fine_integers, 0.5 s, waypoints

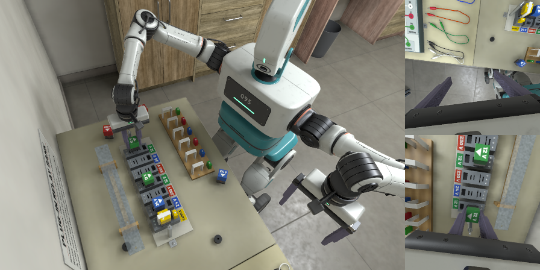R 490 -217 86, 0 0 -100, 96 -26 0, 34. L 335 390 278, 0 0 -100, 0 -100 0, 128. Base. Camera 753 350 952, -46 -40 -80, -74 67 10
49024,-21718,8584,-24958,-19077,-12,3391,33531,39043,27792,31404,19,2,12800,0,0,0

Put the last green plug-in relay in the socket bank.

49009,-21682,7839,-24948,-19117,-30,2390,33541,38960,27771,31407,17,5,12800,1,1,-2
